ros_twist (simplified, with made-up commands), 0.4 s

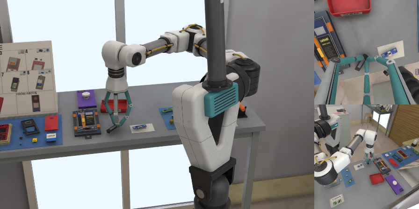R 468 -11 31, -1 0 -100, -99 -16 1, 6, tips 0 -17 199, 4 3 199, -4 3 199. Base. Camera -672 978 901, 61 -64 -46, -72 -69 0

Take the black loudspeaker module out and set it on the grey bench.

twist: {linear: {x: -0.002, y: 0.001, z: -0.012}, angular: {x: 0.01, y: -0.01, z: 0.01}}
gripper: {position: 0.000}
thumb: {thumb_x: 0.000, thumb_y: 0.000, thumb_z: 0.000}
index: {index_x: 0.003, index_y: 0.002, index_z: 0.002}
middle: {middle_x: 0.000, middle_y: 0.000, middle_z: 0.000}
cmd_vel: {linear: {x: 0.000, y: 0.000}, angular: {z: 0.000}}
